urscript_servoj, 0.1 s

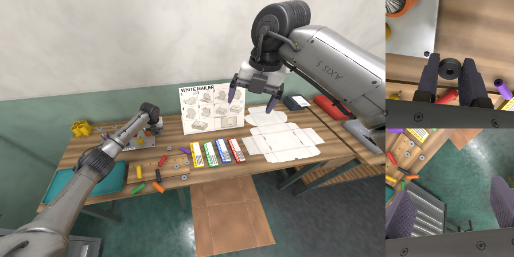R joints 110 5 -87 61 -75 103 -121, 582 18 491, 0 0 -100, 0 -100 0, 94. L joints 48 37 -35 59 49 -93 -141, 613 448 90, 0 0 -100, 57 -82 0, 27. Torso joints 396. Camera 230 32 741, 59 27 -76, 42 -91 0
servoj([1.9117, 0.0859, -1.5135, 1.0731, -1.3070, 1.8033, -2.1133]) # right
rq_move(0) # right
servoj([0.8385, 0.6536, -0.6056, 1.0276, 0.8569, -1.6234, -2.4646]) # left
rq_move(183) # left
set_torso([0.396])

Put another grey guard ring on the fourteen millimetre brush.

servoj([0.8745, 0.7414, -0.5750, 1.0544, 0.9042, -1.6966, -2.5215]) # left
rq_move(210) # left
